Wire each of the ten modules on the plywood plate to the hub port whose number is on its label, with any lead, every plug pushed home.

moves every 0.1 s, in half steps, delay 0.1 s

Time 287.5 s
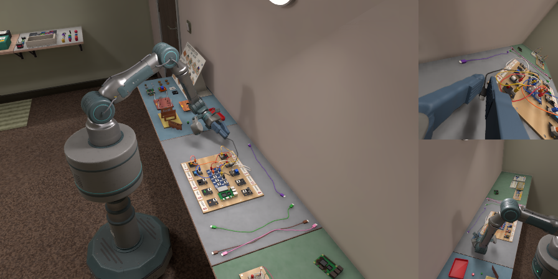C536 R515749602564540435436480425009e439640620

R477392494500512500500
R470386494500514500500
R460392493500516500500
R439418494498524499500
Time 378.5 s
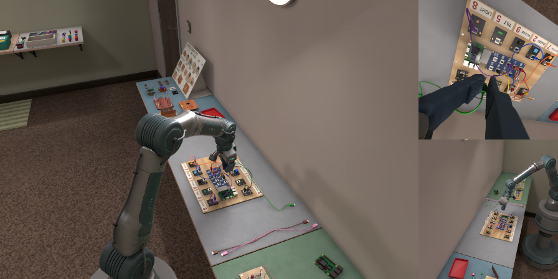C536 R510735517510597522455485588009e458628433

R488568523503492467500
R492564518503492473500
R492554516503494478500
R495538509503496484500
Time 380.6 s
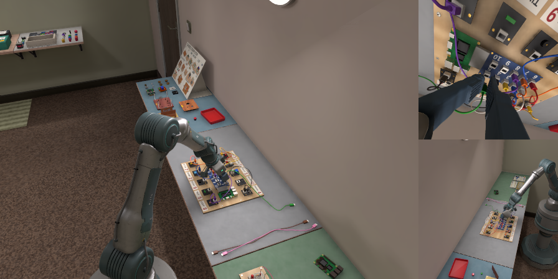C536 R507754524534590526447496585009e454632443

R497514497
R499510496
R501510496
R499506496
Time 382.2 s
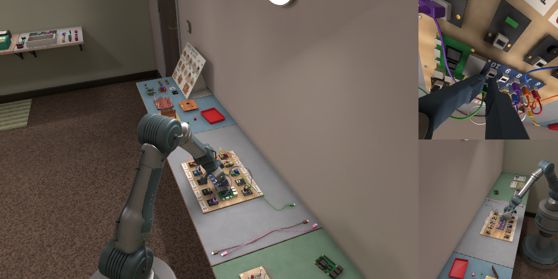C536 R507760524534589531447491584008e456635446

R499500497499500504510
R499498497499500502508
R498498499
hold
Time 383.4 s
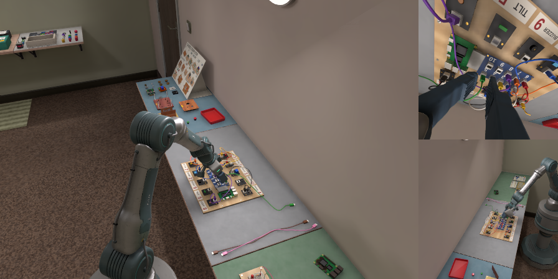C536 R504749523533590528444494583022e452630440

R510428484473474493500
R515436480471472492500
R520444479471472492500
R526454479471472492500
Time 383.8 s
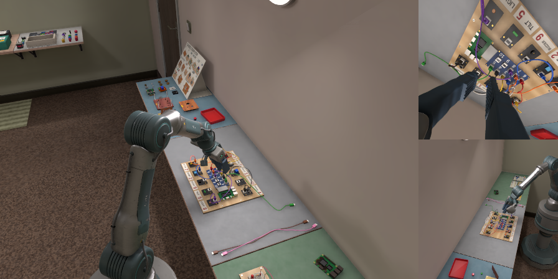C536 R505736520533593518430511571022e450626435

R529462478471472492500
R530468479471470492500
R533472477473470491500
R535476478473472491500
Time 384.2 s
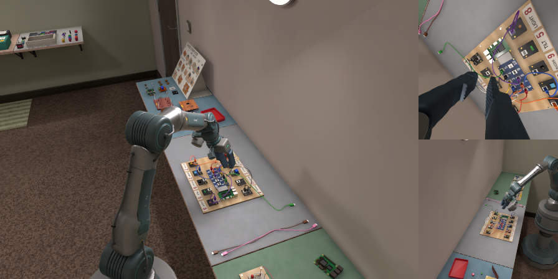C536 R511728516536593506419528551022e450627435

R535480476471472492500
R537482479471472492500
R537484477472472490500
R537488477472472490500
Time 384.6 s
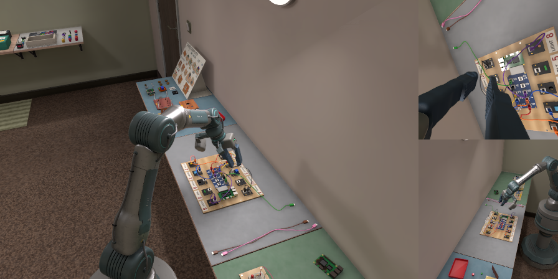C536 R519725512541591496413540528022e452628437

R539490477472472490500
R541492478473472493500
R539494477473472493500
R539496477472472490500
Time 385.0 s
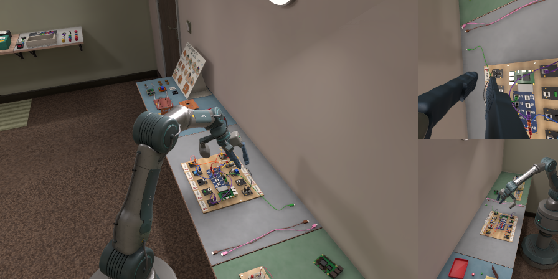C536 R527723508547587487412548501022e454630439

R541500478472472490500
R543500479472472490500
R544502477473472491500
R541504478473472491500
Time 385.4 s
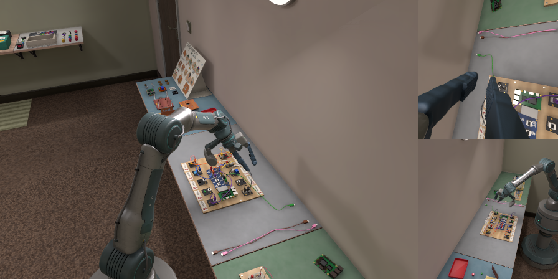C536 R535724504556581481418551474022e457632441

R541506478471472492500
R541508478471472492500
R543508479472472490500
R543510479473470491500
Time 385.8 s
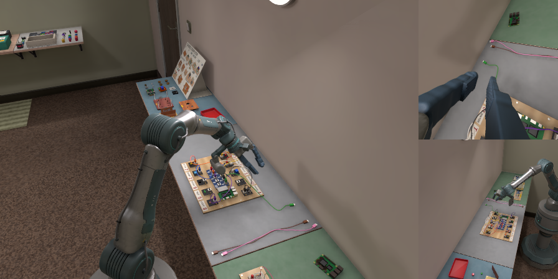C536 R544726500564574478428547449022e459633442

R542512481473470491500
R542516481471472492500
R542516481472472490500
R542518481472472490500
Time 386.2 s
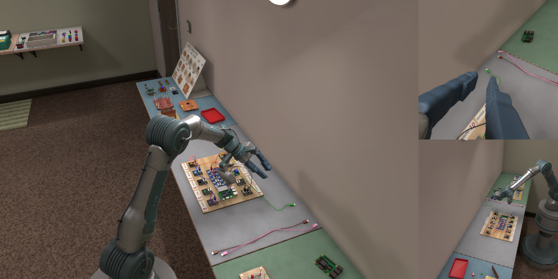C536 R552729497572565478443539428022e462635443

R541520480473472491500
R542524482473472493500
R542524482473470493500
R542528482473470493500
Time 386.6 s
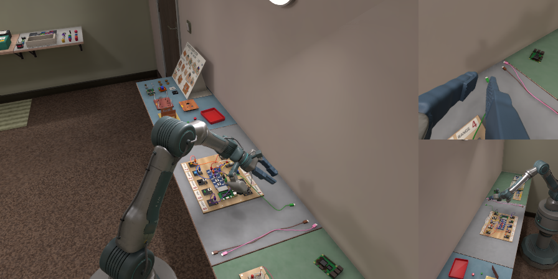C536 R561733494580557481461526412022e466638444

R542530482472472490500
R543534485472472490500
R541538486473472491500
R541540486473470491500
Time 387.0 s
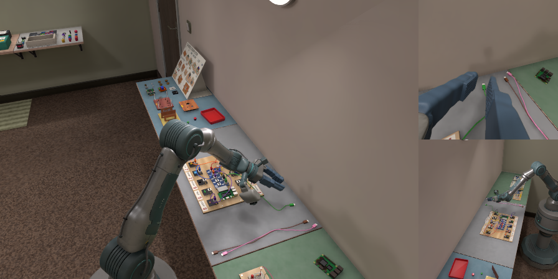C536 R570740491586549488481509402022e471641445

R540546488473472493500
R539548492475474494500
R534548494477476492500
R527544494481480494500
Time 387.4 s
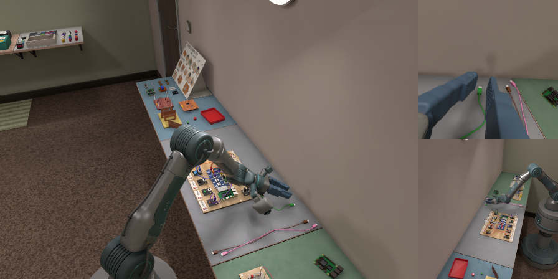C536 R578750489590543496500491400022e479647447

R520538496485484495500
R515526499491488497500
R509520499492492497500
R504508499
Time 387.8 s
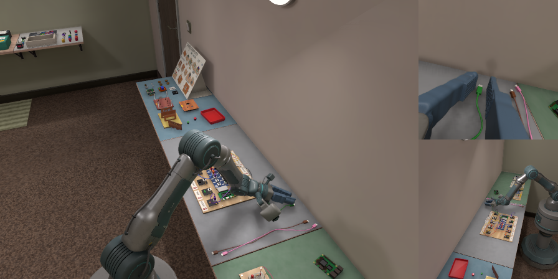C536 R582757489592540502510481402022e485653448

R500502500
hold
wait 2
R503506499500500500493
R504514499
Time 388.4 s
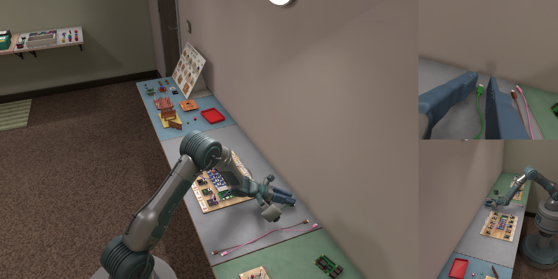C536 R583758489592540502511480403022e485655449

R504518499
R504512501
R502508501
R500506500
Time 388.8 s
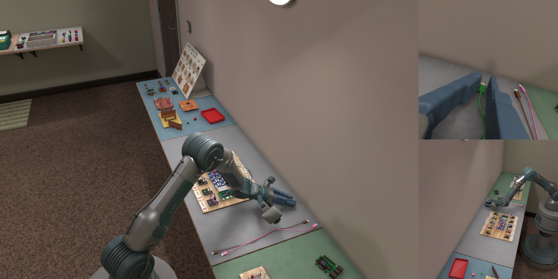C536 R584762489592540502511480403015e487657450

hold
R501504498
R501504498500498500500
R499504497500498500492
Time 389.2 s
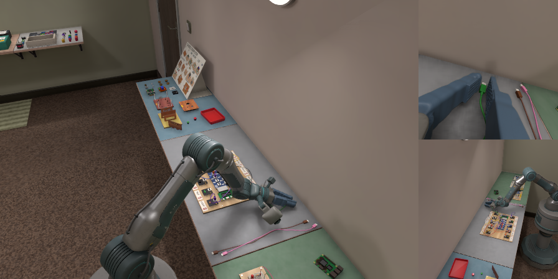C536 R584762489592540502511480403015e487658450

hold
hold
hold
hold
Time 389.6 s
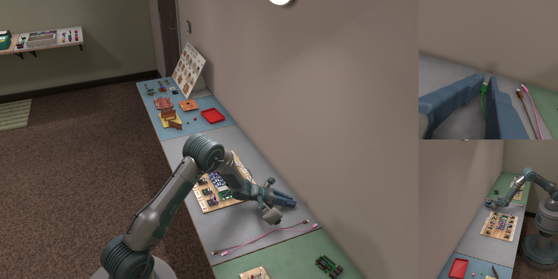C536 R584763490592539503511481403010e488658450

hold
R499500496
hold
R499496496
R499490496
R495480496
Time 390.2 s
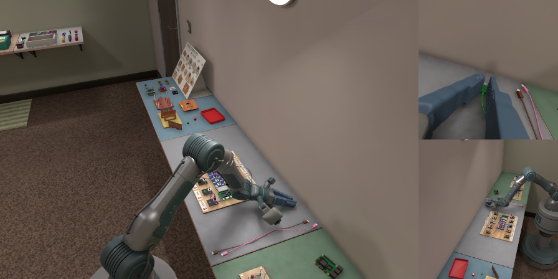C536 R584763489592540503511481403009e487658450

R488468498
R486468497
hold
R498492499
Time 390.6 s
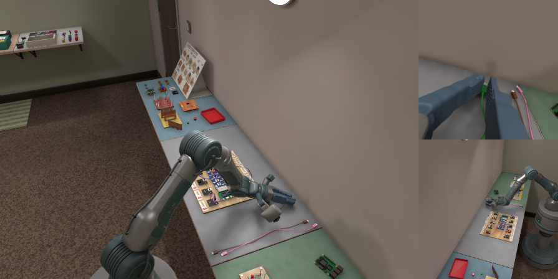C536 R582758489592540503511480403009e485654448

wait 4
R498498499
hold
hold
R488482498498500506500
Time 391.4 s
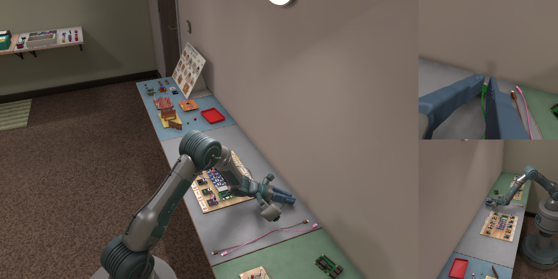C536 R582758489592540503511480403009e485654448

R475466498498500512500
R458448499496498520500
R446444499494498525500
R434436501491498533500
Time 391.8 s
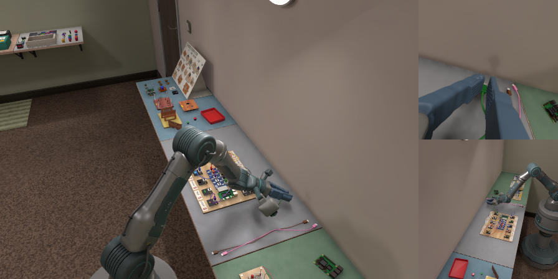C536 R577751489588548502514479403009e481648445

R423434504490496537500
R417436508491496539500
R414442511490496541500
R413450513490496541500
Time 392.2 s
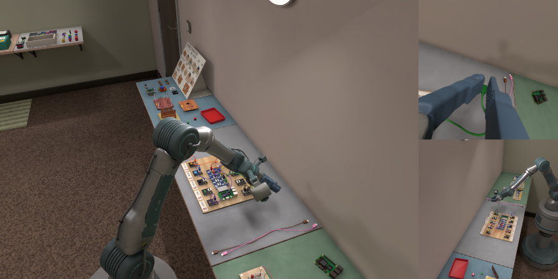C536 R562739490574568500522477405009e469634436

R410456516490496541500
R410462516490496541500
R410466518489496540500
R409474520489496540500
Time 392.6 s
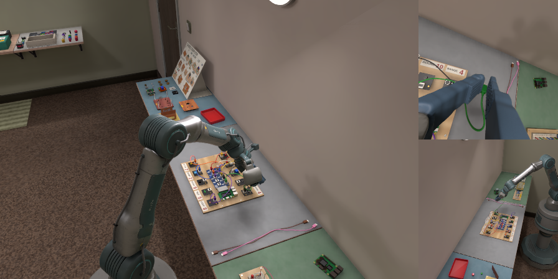C536 R544730493553585497531478408009e460628431

R408480524490496543500
R409488526490496543500
R411494527490496543500
R413502528489496540500
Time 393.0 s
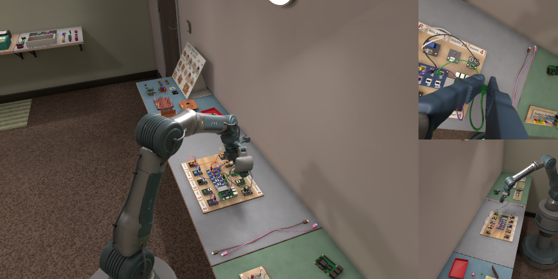C536 R526727498528595492539480410009e458627432

R414508530489496540500
R416520531489496540500
R420530532489498540500
R422546531490498543500
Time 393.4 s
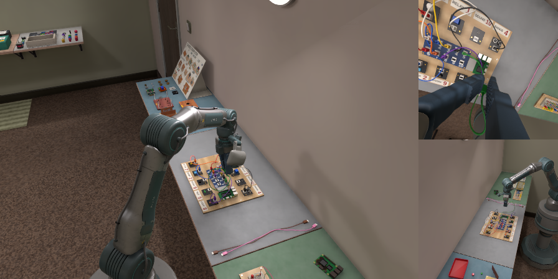C536 R510729505503599485547485413009e460631438

R427558528490498541500
R442570523490496537500
R456576517492496531500
R472572509494498525500
